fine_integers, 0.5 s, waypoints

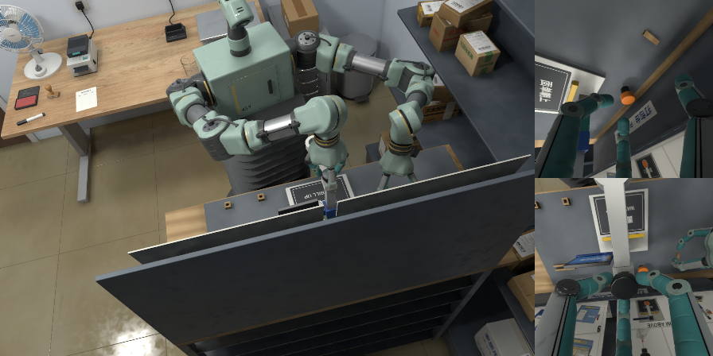R 526 42 1197, 1 2 -100, 74 67 2, 36, tips 0 -26 147, 24 14 147, -21 13 146. L 581 214 1039, 31 -29 -91, 67 74 0, 73, tips 0 83 146, 21 -13 147, -22 -13 147. Base. Camera 1103 -262 2137, -56 13 -82, 40 91 -12
52636,4218,119696,-12731,-28681,-375,3586,0,-2608,14679,2355,1382,14675,-2083,1272,14623,58098,21379,103864,9791,25417,-2191,7279,0,8323,14613,2137,-1250,14694,-2167,-1285,14685,0,0,0

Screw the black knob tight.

52683,4171,119627,916,-31540,-376,4682,0,-3193,14669,2708,1562,14674,-2648,1594,14614,58126,21397,103843,9794,25423,-2181,7284,0,8321,14616,2140,-1262,14690,-2179,-1284,14680,6,17,1
